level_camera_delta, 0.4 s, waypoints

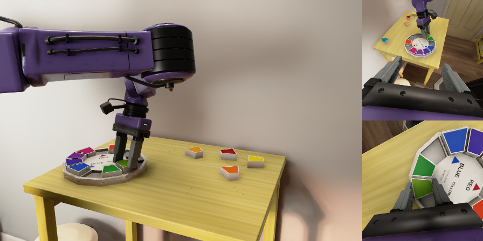R -149 337 811, -19 95 -25, -79 0 61, 44. L -503 132 890, 82 56 -12, -21 10 -97, 94. Camera 382, 0 27 96, 100 0 0

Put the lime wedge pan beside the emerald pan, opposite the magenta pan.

R500507500500500500495 L500500500
